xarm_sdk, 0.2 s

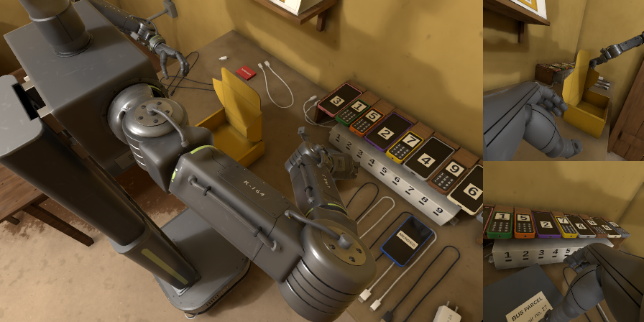R 424 -333 981, 27 32 -91, 77 -63 1, 81, tips 13 -11 103, 17 88 105, 3 90 106, -10 90 102, -24 88 86. L 300 265 1001, -45 -69 -57, -76 63 -17, 46, tips 13 -10 104, 18 -68 105, 3 -69 105, -11 -69 102, -23 -71 92. Base. Camera 14 -534 1668, 29 46 -84, 77 -64 -9
right.set_servo_cartesian([424.4, -333.3, 981.5, 179.5, -24.8, 51.0])
right.set_gripper_position(850)
right.move_thumb(12.7, -10.7, 103.1)
right.move_index(17.5, 87.7, 104.7)
right.move_middle(3.4, 89.9, 105.6)
right.move_ring(-10.4, 89.8, 102.4)
right.move_little(-24.0, 88.0, 85.6)
left.set_servo_cartesian([300.0, 264.8, 1000.6, -162.9, -53.7, -143.7])
left.set_gripper_position(481)
left.move_thumb(12.7, -10.4, 104.4)
left.move_index(17.9, -68.4, 104.9)
left.move_middle(3.0, -68.8, 105.5)
left.move_ring(-10.8, -68.9, 102.0)
left.move_little(-23.3, -71.2, 92.1)
base.move(0.0, 0.0, 0.0)

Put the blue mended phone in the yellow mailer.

right.set_servo_cartesian([431.0, -374.0, 979.9, 180.3, -24.0, 38.1])
right.move_thumb(12.7, -11.0, 103.5)
right.move_index(17.4, 89.4, 104.8)
right.move_middle(3.4, 90.0, 105.6)
right.move_ring(-10.4, 89.9, 102.4)
left.set_servo_cartesian([300.1, 264.9, 1000.5, -163.0, -53.8, -143.7])
left.move_thumb(12.8, -10.1, 104.4)
left.move_index(18.0, -68.3, 105.0)
left.move_middle(3.0, -68.9, 105.4)
left.move_ring(-10.8, -69.4, 101.7)
base.move(0.1, 0.0, 0.0)
